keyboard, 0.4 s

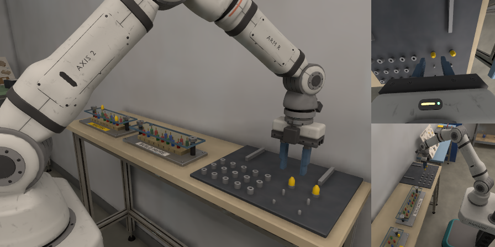R 269 305 603, 0 100 0, 71 0 -70, 40. Base. Camera 373, 0 29 96, 100 1 0

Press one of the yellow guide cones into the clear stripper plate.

> f5
